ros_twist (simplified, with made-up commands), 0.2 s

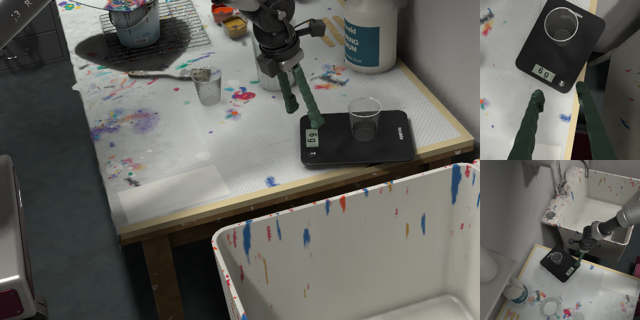R 685 254 126, 25 10 -96, 36 -93 -1, 55. Camera 289 -914 979, 17 77 -61, 95 -29 -9

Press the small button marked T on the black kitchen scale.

twist: {linear: {x: -0.059, y: -0.024, z: 0.128}, angular: {x: -0.01, y: 0.02, z: 0.00}}
gripper: {position: 0.095}
